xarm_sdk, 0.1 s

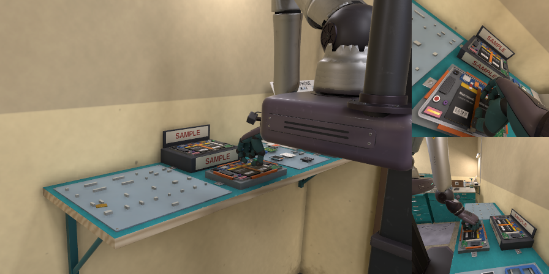R 438 -185 31, 0 0 -100, 99 -12 0, 11, tips 18 28 106, 17 66 108, 6 43 74, -10 40 66, -21 39 59. Base. Camera -255 677 355, 70 -68 -21, -69 -72 3
arm.set_servo_cartesian([438.4, -185.0, 30.9, 179.8, -0.1, 83.3])
arm.set_gripper_position(100)
arm.move_thumb(17.6, 28.1, 106.2)
arm.move_index(17.3, 65.5, 108.1)
arm.move_middle(6.4, 43.4, 74.0)
arm.move_ring(-9.9, 40.3, 65.8)
arm.move_little(-21.0, 39.3, 59.1)
base.move(0.0, 0.0, 0.0)

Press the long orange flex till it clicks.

arm.set_servo_cartesian([438.8, -185.3, 25.3, 179.8, -0.1, 92.2])
arm.move_thumb(17.7, 28.1, 106.2)
arm.move_index(17.3, 65.2, 108.1)
arm.move_middle(6.3, 43.4, 74.1)
arm.move_ring(-10.0, 40.6, 65.8)
arm.move_little(-20.8, 39.5, 58.6)
base.move(-0.1, 0.1, 0.0)
